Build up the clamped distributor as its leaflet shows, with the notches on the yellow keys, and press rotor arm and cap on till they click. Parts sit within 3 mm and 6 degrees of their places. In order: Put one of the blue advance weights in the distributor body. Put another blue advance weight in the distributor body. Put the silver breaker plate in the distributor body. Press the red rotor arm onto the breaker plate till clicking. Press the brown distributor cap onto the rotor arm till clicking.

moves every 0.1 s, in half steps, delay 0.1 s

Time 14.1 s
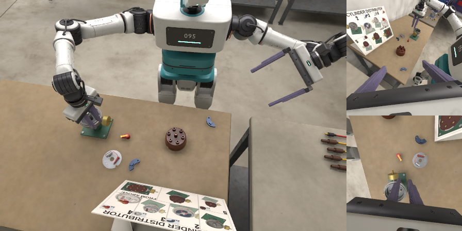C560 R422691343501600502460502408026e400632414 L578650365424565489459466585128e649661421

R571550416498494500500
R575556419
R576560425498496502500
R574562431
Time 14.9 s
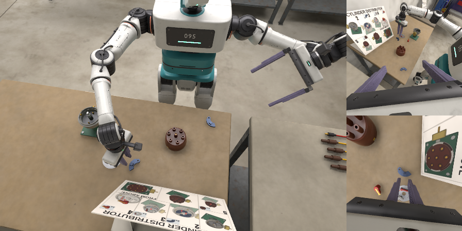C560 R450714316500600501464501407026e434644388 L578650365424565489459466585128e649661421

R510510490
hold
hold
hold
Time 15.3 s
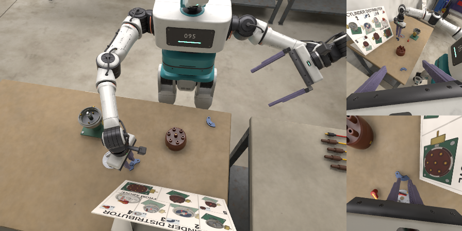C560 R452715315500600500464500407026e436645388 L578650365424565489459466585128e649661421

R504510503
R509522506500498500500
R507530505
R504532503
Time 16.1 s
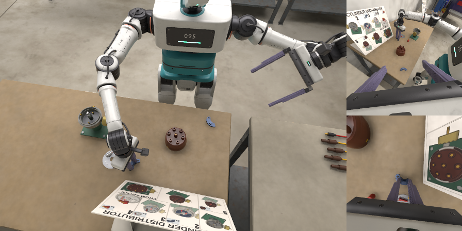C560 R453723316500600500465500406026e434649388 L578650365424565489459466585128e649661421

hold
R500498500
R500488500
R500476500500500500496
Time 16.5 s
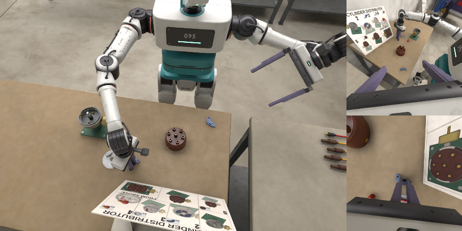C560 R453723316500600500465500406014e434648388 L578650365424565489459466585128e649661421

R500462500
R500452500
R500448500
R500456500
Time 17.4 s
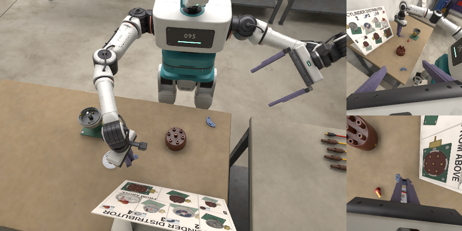C560 R453710316500600500465500406014e434642389 L578650365424565489459466585128e649661421

R473476521
R447458534500502498500
R426446547
R416438553502502500500
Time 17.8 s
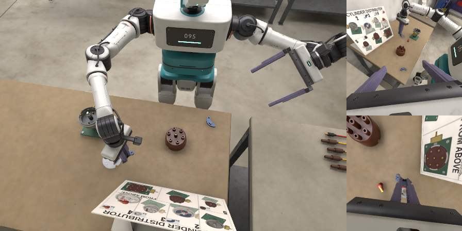C560 R445703321500600499464499407014e421637395 L578650365424564489459466585128e649661421

R414438557502504500500e431464554
R415442561
R416446565502502500500
R417450572502504500500
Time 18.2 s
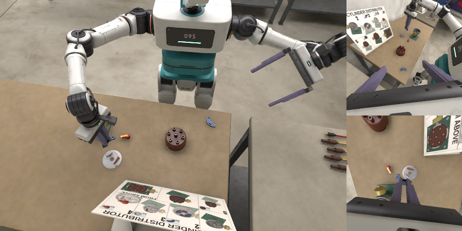C560 R426690334500600499462499407014e405631409 L578650365424564489459466585128e649661421

R420456578502504500500
R423468585502504500500
R426484588502504500500
R436506579502504500500
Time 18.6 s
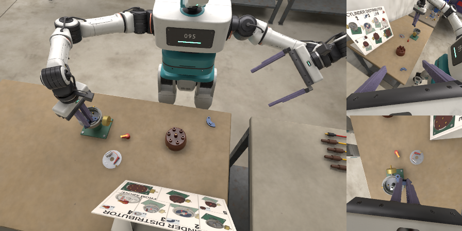C560 R408682352500600499459499409014e392631426 L578650365424564489459466585128e649661421

R450522568
R467526545502502500500
R483522525
R494512511
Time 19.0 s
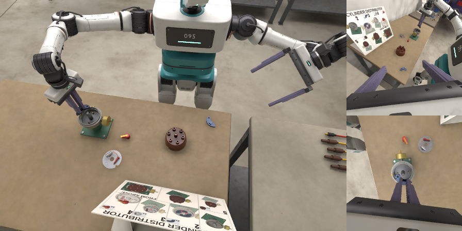C560 R399686364500600500458499409014e386636437 L578650365424565489459466585128e649661421

hold
hold
R504516501
R508534502
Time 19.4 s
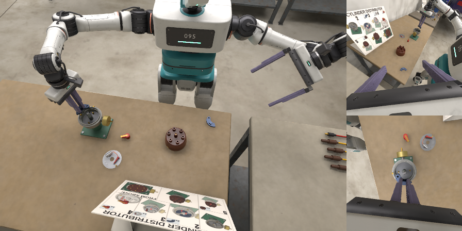C560 R398687365500600500457500409014e385637438 L578650365424565489459466585128e649661421

R506542503
R502544502
R500538500
R500530498e499500504
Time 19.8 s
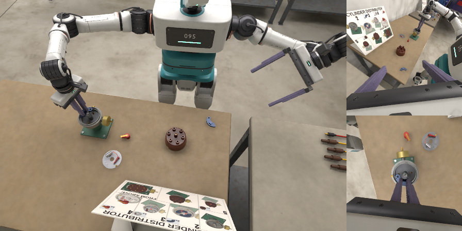C560 R399697366500600500457500410014e385640439 L578650365424565489459466585128e649661421

R500524500
R500518500
R500516500
R500510500
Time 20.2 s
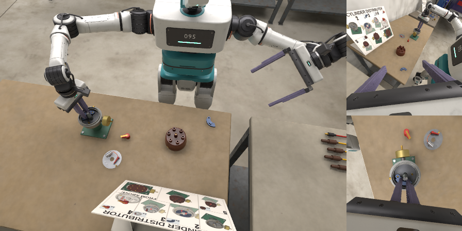C560 R399702366500600500458500409014e385640439 L578650365424565489459466585128e649661421

R500504500
hold
hold
R500502500500500500514
R500502500500500500504
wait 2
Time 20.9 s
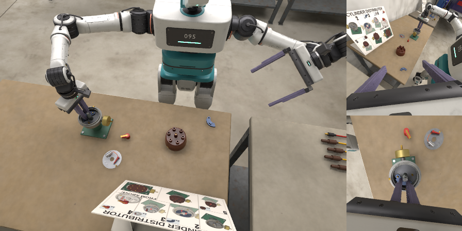C560 R399703366500600500457500409014e384640439 L578650365424565489459466585128e649661421

hold
hold
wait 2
R500494500
R500486500
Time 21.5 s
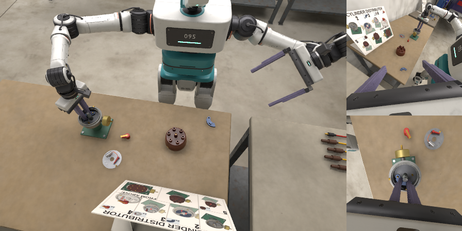C560 R399702366500600500457500409018e384640439 L578650365424565489459466585128e649661421

R500466500
R504448499498502498500
R522430500494508497500
R545422500488518498508
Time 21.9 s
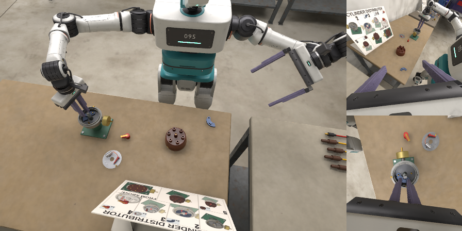C560 R401692365501600498455498411018e385638439 L578650365424565489459466585128e649661421

R571446501489526496500
R585480502493532495500
R591504501497536495500
R595514502499536496500e511484476
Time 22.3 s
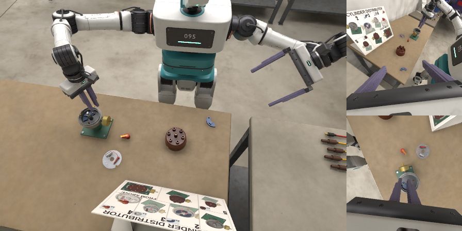C560 R419685366502600491435494424026e386635438 L578650365424565489459466585128e649661421

R595516502499536496500e514482472
R595518502499536496500e517484465
R595522502499536494500e520488461
R595524502501536494500e525486454
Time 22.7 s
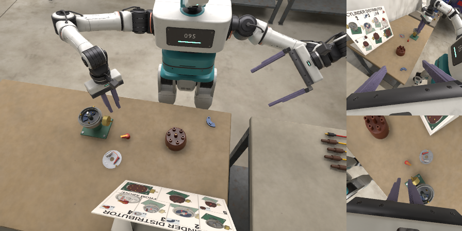C560 R440689366502599489417496444026e390632430 L578650365424565489459466585128e649661421

R595524504501536494500e532484449
R597524502501536494500
R598526501501538494500
R600526501501538494500
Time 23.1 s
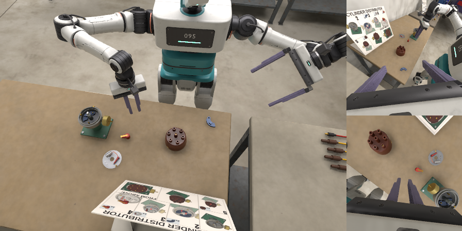C560 R461695367502599490405499470026e398628417 L578650365424565489459466585128e649661421

R602526501503538496500
R602526501503538496500e571484436
R604526502503540494500e578484442
R608526500503542494500
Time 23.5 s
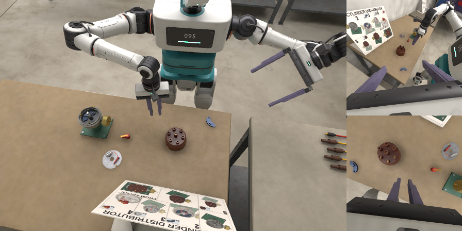C560 R484700367502600492400502499026e414625403 L578650365424565489459466585128e649661421

R610528501503542496500
R612528501503542496500
R614528500503544496500
R616528500505544497500
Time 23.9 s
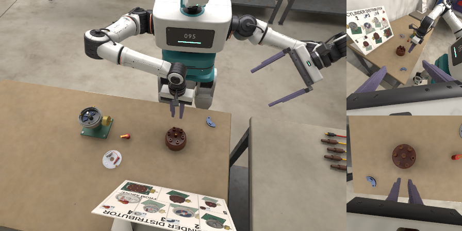C560 R509707367501600494405503532026e437626391 L578650365425565489459466585128e649661421

R618530500504544499500
R616528500504544499500
R606526500504540499500
R590522499504534499500
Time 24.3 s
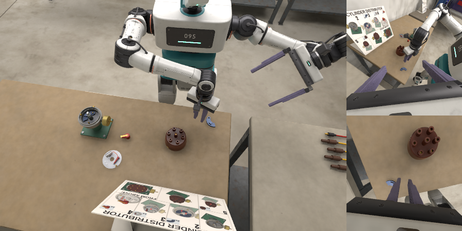C560 R534713368500600499420501560026e463630387 L578650365425565489459466585128e649661421

R562514498502524498500
R535508499500514498500
R515504499
hold
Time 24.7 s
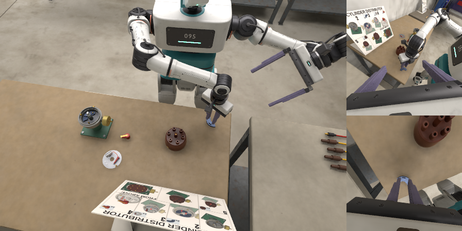C560 R544715368500600500428500570026e473633388 L578650365424565489459466585128e649661421

hold
R500498498500500500500
hold
R500500500
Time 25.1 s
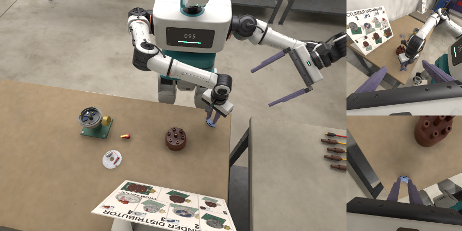C560 R544715368500600500428500570026e473633388 L578650365424565489459466585128e649661421

R500502502
R501512504
R505522505
R505528505
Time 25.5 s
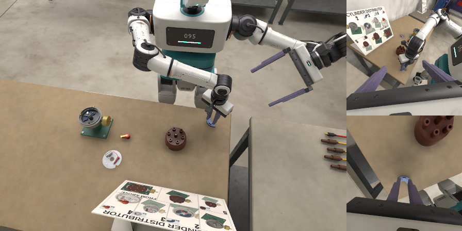C560 R544718368500600500428500570026e473634388 L578650365424565489459466585128e649661421

R502530502
R500524500
R500516500500500500485
hold
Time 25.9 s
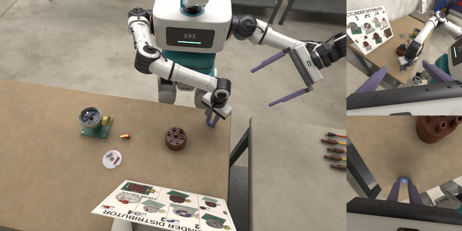C560 R545723369500600500428500570026e474637387 L578650365424565489459466585128e649661421

hold
R500500500
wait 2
R500498500500500500496
R500490500
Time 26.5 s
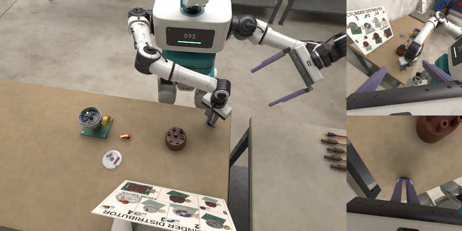C560 R545723369500600500428500570014e474637387 L578650365424565489459466585128e649661421

R500478500
R500462500
R500450500
R500448500
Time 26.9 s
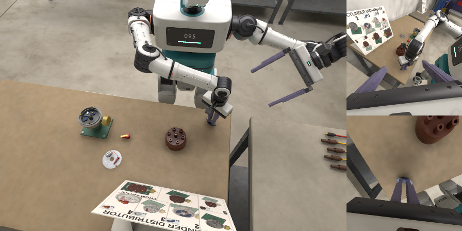C560 R545717369500600500428500570014e473633388 L578650365424565489459466585128e649661421

R500456500
R500474500
hold
hold
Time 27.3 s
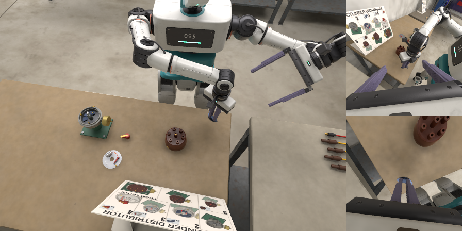C560 R545710369500600500428500570014e473630389 L578650365424565489459466585128e649661421

hold
R482492499500494500500
R458482496500486500500
R431470491500474498500
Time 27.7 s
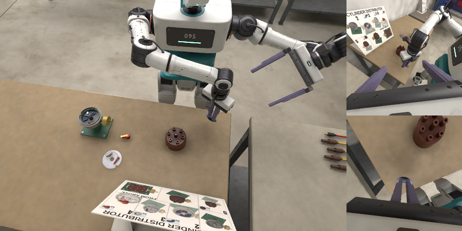C560 R540708368500600500425500566014e469629388 L578650365424564489459466585128e649661421

R407462484500462500500
R398460480502456500500
R400464481502454502500
R402470479500452502500
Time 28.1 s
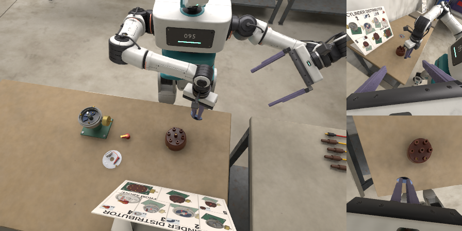C560 R519700364501600500408501539014e448626389 L578650365424564489459466585128e649661421

R406472478500452502500
R406474480502454502500
R408476480502454500500
R408478482500454500500
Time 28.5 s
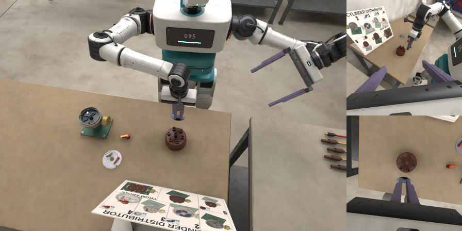C560 R498694360501600500400501504014e431626393 L578650365424564489459466585128e649661421

R407478484500456502500e437498531
R407480486500456502500e441500531
R409482487500456500500e443506532
R407486488502458500500e445508534
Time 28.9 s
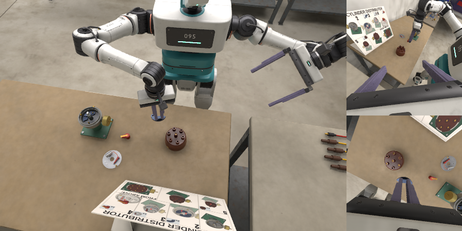C560 R478689357501600500405501470014e416627401 L578650365424564489459466585128e649661421

R404486490500458502500
R405486494500458502500
R405488496500460500500
R403490498500462500500
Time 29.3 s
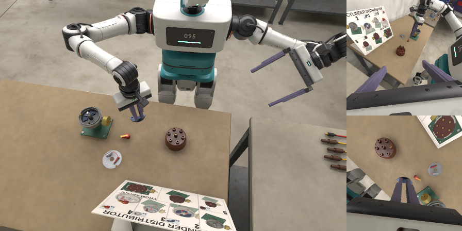C560 R457687355501600500418501442014e405630409 L578650365424564489459466585128e649661421

R400492501500462502500
R399494505500464502500
R398496509502466502500
R396500512502468500500
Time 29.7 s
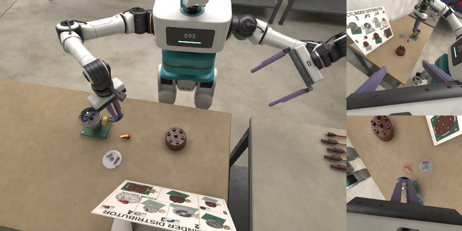C560 R434685356500600500437500422014e396633419 L578650365424564489459466585128e649661421

R397502517500470500500e466510550
R405504518500474502500
R419506519500478502500
R442506515500486500500
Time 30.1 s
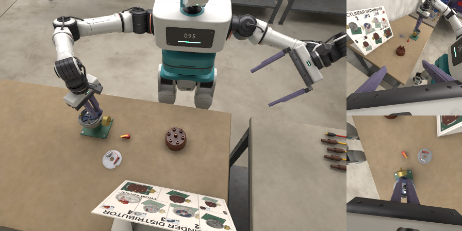C560 R413686360500600500454500411014e389636429 L578650365424564489459466585128e649660421

R466504510500492500500
R485502505
hold
hold
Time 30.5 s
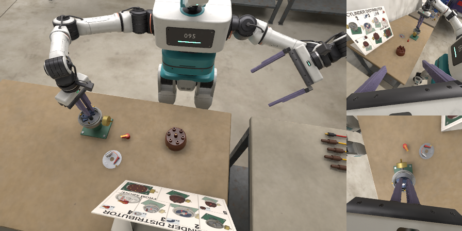C560 R408687361500600500457500410014e388637431 L578650365424565489459466585128e649660421

hold
hold
hold
R502498498
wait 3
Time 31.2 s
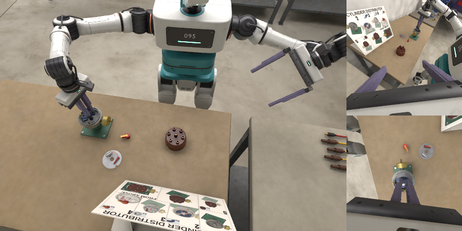C560 R409687361500600500457500410014e388637431 L578650365424565489459466585128e649660421

R500516500
R502534500
R500542502
R500542500
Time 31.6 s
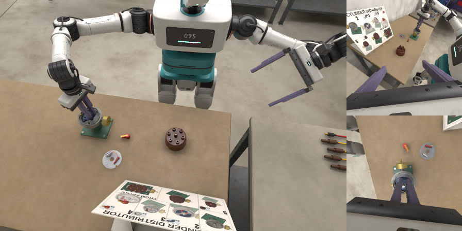C560 R409693361500600500458500409014e387639432 L578650365424565489459466585128e649660421

R500538500
R500530500
R500524500
R500518500
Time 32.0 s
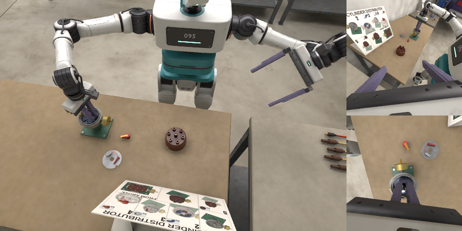C560 R409700361500600500457500410014e387641432 L578650365424565489459466585128e649660421

R500514500
R500510500
hold
R500502500
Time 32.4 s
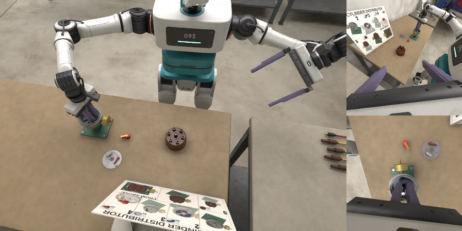C560 R409702361500600500457500410014e387642433 L578650365424565489459466585128e649660421

hold
hold
R500502500500500500514
R500502500500500500504
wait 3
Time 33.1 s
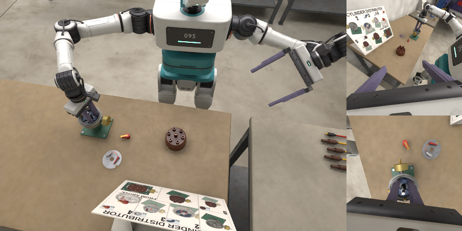C560 R409702361501600500457500410020e386642433 L578650365424565489459466585128e649661421

hold
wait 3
R500494500
R500486500
R500466500
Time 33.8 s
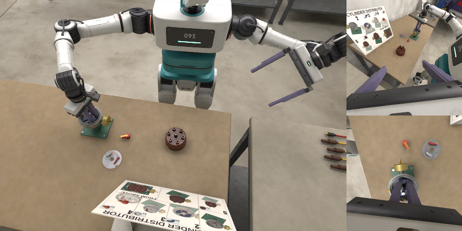C560 R409702361500600500457500410018e387642433 L578650365424565489459466585128e649660421

R503450494500502500500
R522444461494516499500e518472469
R541450426489530496528e530468449
R551480404487536491500
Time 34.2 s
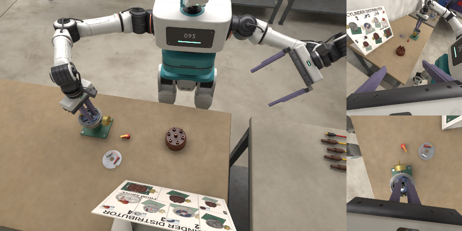C560 R412691355501600497450498413018e390637426 L578650366424565489459466585128e649661421

R553518394486538487500
R543558402488536488500
R532584419490532488500
R522592437492524488500
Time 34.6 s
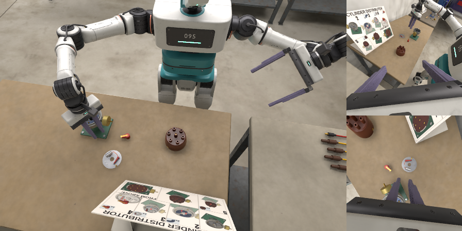C560 R423697334508599488428497431046e398640413 L578650365424565489459466585128e649661421

R511586455494518491500
R503566474497510493500
R501542486496506497500
R499518494
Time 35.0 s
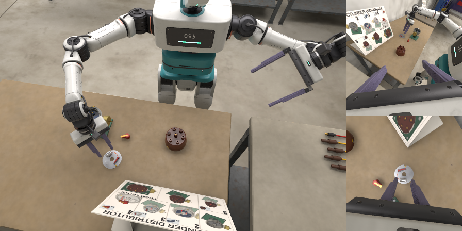C560 R425714326512598484420501440046e401647410 L578650365424565489459466585128e649661421

R500506500
hold
hold
hold
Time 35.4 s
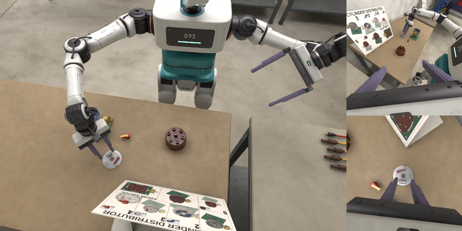C560 R425715325512598483420499440046e400647410 L578650365424565489459466585128e649661421

hold
R498500500
hold
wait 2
R506512503
